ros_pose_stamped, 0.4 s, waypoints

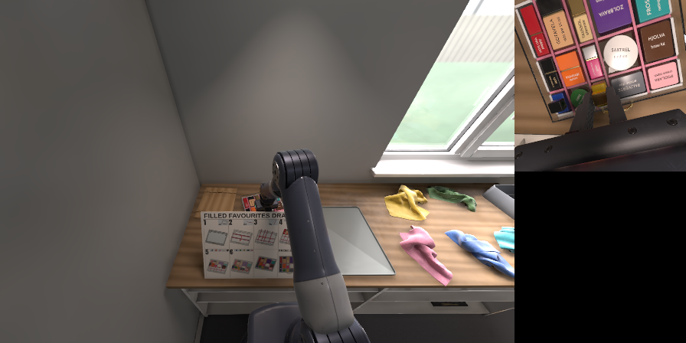R 591 107 64, 21 6 -98, 25 -97 0, 21. Base. Camera 27 153 825, 77 -1 -64, -1 -100 0
pose: {position: {x: 0.5915, y: 0.1074, z: 0.0641}, orientation: {x: -0.986, y: -0.127, z: -0.107, w: 0.014}}
gripper: {position: 0.0209}
base: {forward: 0.0000, left: 0.0000, turn_left: 0.000}

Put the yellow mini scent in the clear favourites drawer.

pose: {position: {x: 0.5912, y: 0.1077, z: 0.0490}, orientation: {x: -0.986, y: -0.127, z: -0.107, w: 0.014}}
gripper: {position: 0.0000}
base: {forward: 0.0000, left: 0.0001, turn_left: 0.000}
